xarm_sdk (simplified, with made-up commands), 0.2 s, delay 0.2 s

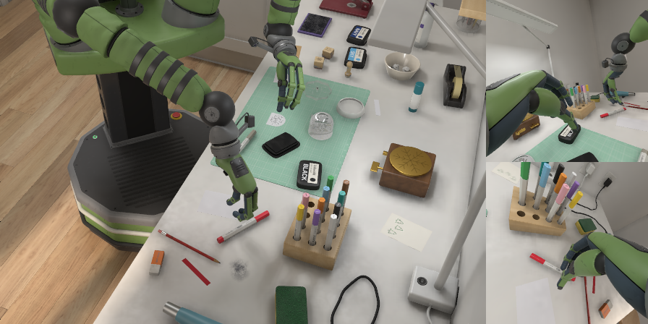R 799 13 70, -13 -11 -99, 97 21 -15, 20, tips 15 24 147, 23 60 143, 6 59 143. L 590 241 144, 66 -38 -65, -73 -13 -67, 35, tips 15 -16 147, 23 -66 144, 6 -66 144. Camera 1614 -342 1097, -64 30 -70, 40 92 2
right.set_servo_cartesian([798.7, 12.7, 70.1, -171.3, 4.4, 102.8])
right.set_gripper_position(143)
right.move_thumb(15.2, 24.4, 146.5)
right.move_index(22.7, 59.5, 143.2)
right.move_middle(6.5, 59.1, 143.4)
left.set_servo_cartesian([589.7, 241.1, 144.0, -134.0, -21.6, -100.5])
left.set_gripper_position(254)
left.move_thumb(14.9, -15.6, 146.5)
left.move_index(23.2, -65.7, 143.7)
left.move_middle(6.3, -66.1, 143.9)

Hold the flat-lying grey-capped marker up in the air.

right.set_servo_cartesian([699.5, 61.0, 91.8, -175.9, 2.1, 112.0])
right.set_gripper_position(157)
right.move_thumb(15.2, 21.7, 146.1)
right.move_index(23.4, 59.5, 144.2)
right.move_middle(6.0, 60.1, 143.9)
left.set_servo_cartesian([590.5, 234.6, 134.8, -134.0, -21.7, -100.6])
left.set_gripper_position(253)
left.move_thumb(15.0, -15.7, 146.5)
left.move_index(22.9, -65.6, 144.2)
left.move_middle(5.6, -66.6, 144.1)
